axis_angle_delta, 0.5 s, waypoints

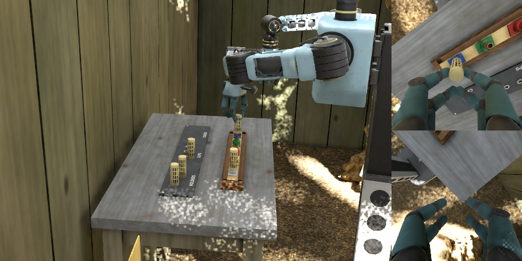R 340 -382 178, 0 0 -100, 86 -50 0, 34, tips 18 -25 131, 19 25 131, -19 25 131, -19 -26 131. L 416 -151 98, 0 -1 -100, 33 94 -1, 18, tips 19 16 130, 19 -18 130, -19 -6 127, -19 5 127. Base. Camera -30 1675 734, 29 -89 -35, -95 -31 1

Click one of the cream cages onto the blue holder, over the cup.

right position: -0.1 0.0 0.1; gripper: 3.5; thumb: 0.0 0.0 0.0; index: 0.0 0.0 0.0; middle: 0.0 0.0 0.0; ring: 0.0 0.0 0.0
left position: 0.0 0.1 0.5; rotation: -0.23 -0.97 0.01 0.5; gripper: 0.4; thumb: -0.1 -0.7 -0.1; index: 0.0 1.2 -0.3; middle: 0.0 0.0 0.0; ring: 0.0 0.1 0.1
base: 0.0 0.0 0.0
